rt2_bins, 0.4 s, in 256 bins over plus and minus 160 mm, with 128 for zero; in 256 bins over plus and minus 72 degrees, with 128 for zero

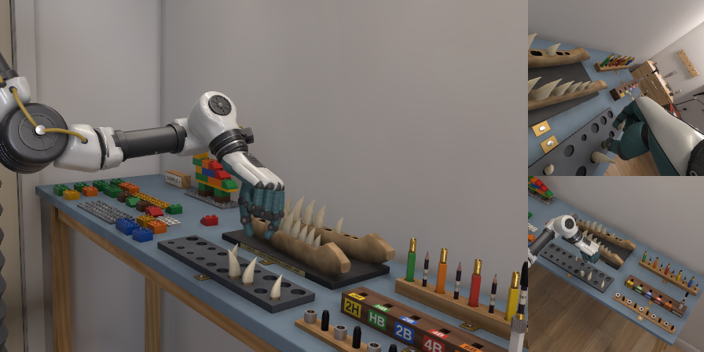R 430 -514 898, -15 -11 -98, 32 -94 6, 10, tips 15 29 125, 15 65 125, 6 43 73, -10 40 65, -22 39 59. Base. Camera -250 -1221 1195, 68 70 -20, 72 -69 4

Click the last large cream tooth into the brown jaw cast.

0 102 139 112 128 130 110 227 128 128 128 128 128 128 128 128 128 128 128 128 128 128 128 128 128 128
